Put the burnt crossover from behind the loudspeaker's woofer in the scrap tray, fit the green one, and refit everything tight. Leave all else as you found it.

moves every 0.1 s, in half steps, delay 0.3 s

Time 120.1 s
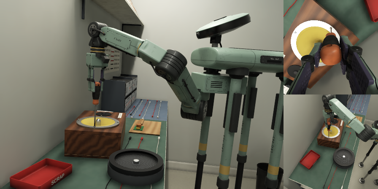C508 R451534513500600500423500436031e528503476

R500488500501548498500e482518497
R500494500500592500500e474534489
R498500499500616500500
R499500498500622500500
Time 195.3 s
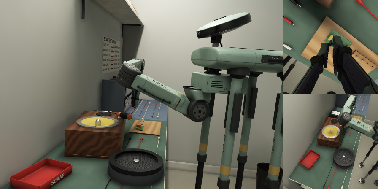C508 R495572619500600498457501590007e484521534

R530546626502546501500
R527552615504542501500
R524562602504536501500
R514566564502522501500
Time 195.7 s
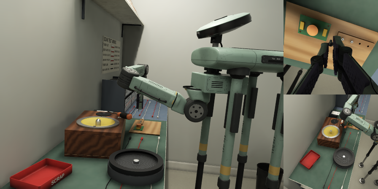C508 R501579641500600498484502599007e484526554

R505562528502510501500
R497538505
R496514499
hold
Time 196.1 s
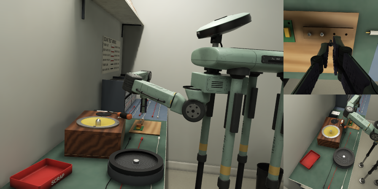C508 R506591661500600498509502600007e488533574

hold
hold
hold
R500512500500502500500
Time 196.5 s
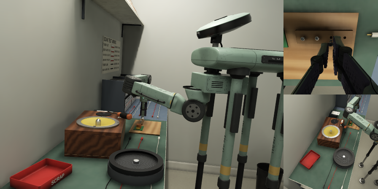C508 R506596662499600500510500599007e488536574

R500524500
R500528500
R500520500
R500510500
R500504500
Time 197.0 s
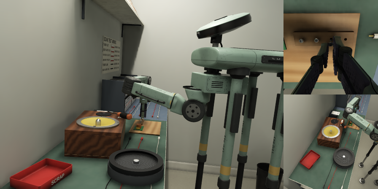C508 R506600662499600499511501599007e487537574

hold
hold
R500506500
R500510500
R500512500
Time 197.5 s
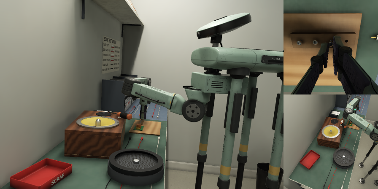C508 R506601662499600500511500599007e487538574

R500506500500500500508
R500504500
hold
hold
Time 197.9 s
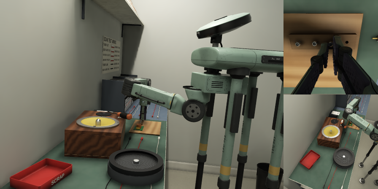C508 R506603662500600500511501599008e487539574

hold
hold
hold
R500466500
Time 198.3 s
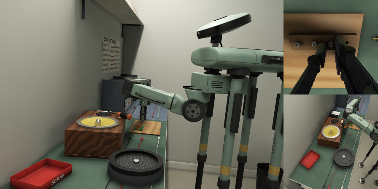C508 R506603662500600500511500599015e487539574

R498432493500504500500
R484416460500524500500
R469424423500546500500e477474425
R456434393500564500500
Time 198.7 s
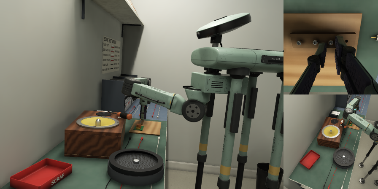C508 R506599662500600500511500599015e487538574

R453448382498572499500
R450454372498576499500
R451456373498576499500
R451456373498576499500
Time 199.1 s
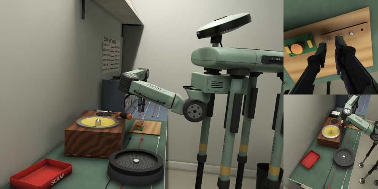C508 R498583643499600500550500587015e482531554

R450454372498578499500e507486374
R451456375498578499500e519478375
R450456370498580499500e530476373
R450464370498578499500e536486381
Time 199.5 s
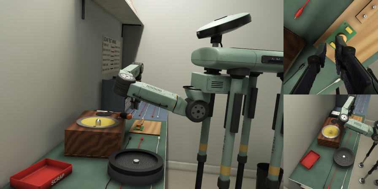C508 R489573617499600501587500550015e481531528

R449472368498580499500e542494383
R448484370498580499500e549498387
R449492368498580499500e560492392
R449498368498580499500e566490400
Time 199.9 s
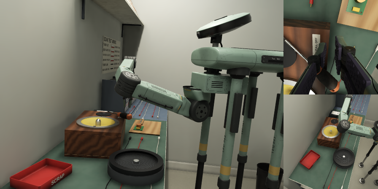C508 R480566594499600501600501503015e486528509

R448500364498582499500e567500406
R449504368498580499500e565500420
R447508368498582501500e562506430
R449508368499582502500e562504440
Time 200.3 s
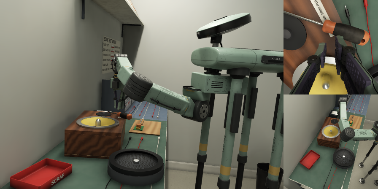C508 R469565564500600501582501443015e501527482

R447510366500582500500e560502448
R448510370498580499500e553500458
R452508379498576501500e546492469
R461508400498562501500e533496478
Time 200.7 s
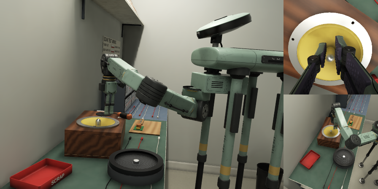C508 R458566536501600502538501408015e514528469

R471504424498546501500e518504486
R482504460500526500500e506508493
R492502485500510500500e501504498
hold
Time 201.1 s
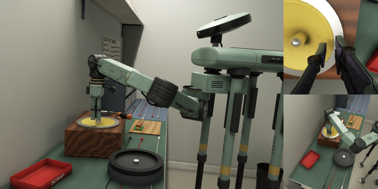C508 R450568515501600501495501400015e521528464

R501500502
R501502502
R502516501
R502530499
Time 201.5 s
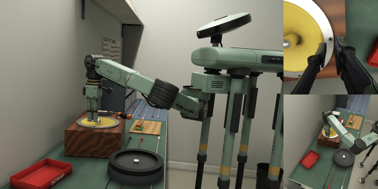C508 R450568513501600501490501400015e521529463

R502536499
R502528501
R502516501
R500506500
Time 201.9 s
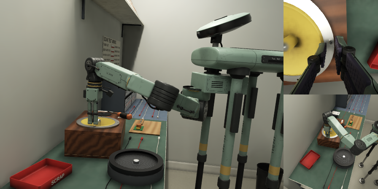C508 R450573513501600501490501400015e522531462

hold
R500500500500500500492
hold
hold
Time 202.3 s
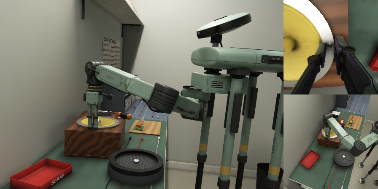C508 R450575513501600501491501400015e522532462

hold
hold
R500500500500500500497
hold
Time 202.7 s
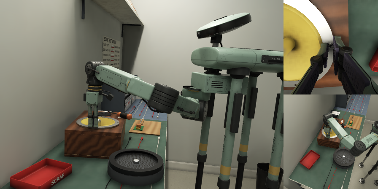C508 R450575513501600501490501400008e522532462

hold
R501500496500454500500
R502500494500406500500
R502500492500382500500
